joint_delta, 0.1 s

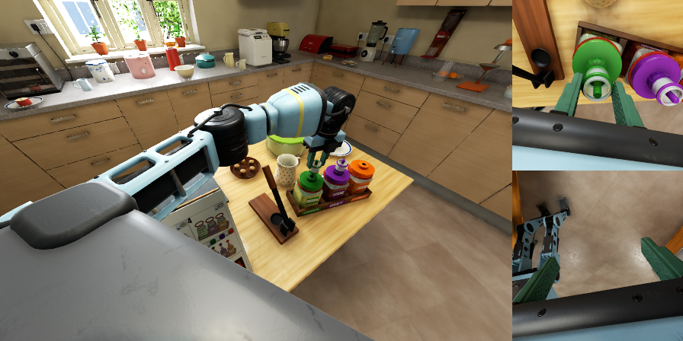R joints 17 103 9 116 -67 107 -151, 285 -460 351, -23 0 -97, 0 -100 0, 110. L joints 102 1 -85 43 -94 92 -95, 607 45 229, 0 0 -100, 68 -73 0, 40. Torso joints 493. Base. Head 26 44. Camera 119 36 621, 65 32 -70, 44 -90 0

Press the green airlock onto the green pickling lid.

L493500497501497493501489 B500500500
